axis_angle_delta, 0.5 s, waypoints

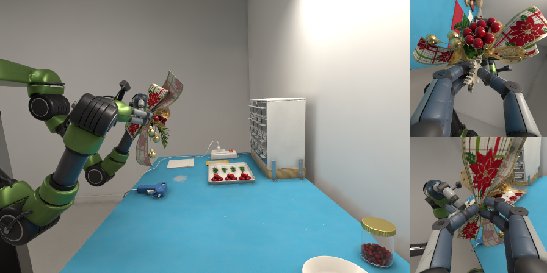R 596 -80 326, 42 89 -20, 80 -46 -38, 4, tips 0 -9 142, 12 17 147, -12 8 145. L 575 -37 325, 27 -93 -24, 18 -20 96, 0, tips 0 5 142, 12 -12 147, -12 -12 148. Camera 808 -790 364, -3 99 -17, 100 2 -6

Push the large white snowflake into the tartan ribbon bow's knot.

right position: 0.0 0.3 -0.1; rotation: -0.07 0.07 0.99 0.2; gripper: 0.0; thumb: 0.0 1.5 -0.7; index: 0.0 -1.9 -0.8; middle: 0.0 -1.1 -0.5
left position: -0.2 -0.4 0.0; rotation: 0.03 -0.18 -0.98 2.1; thumb: 0.0 -2.6 -1.6; index: 0.0 2.8 -1.5; middle: 0.0 2.8 -1.6
